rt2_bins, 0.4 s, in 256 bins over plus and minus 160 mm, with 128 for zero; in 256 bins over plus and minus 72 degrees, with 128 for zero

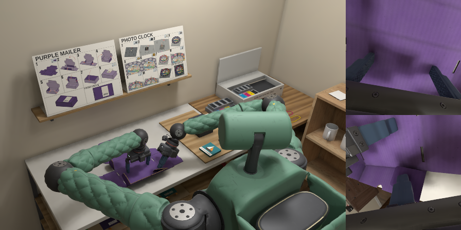R 685 -88 46, -7 57 -82, -2 -82 -57, 0. L 775 -8 16, 10 0 -100, -1 -100 0, 109. Base. Camera -456 705 1285, 67 -50 -55, -58 -81 4

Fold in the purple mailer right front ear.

0 126 129 125 128 126 127 255 128 128 128 128 128 128 0 128 128 128
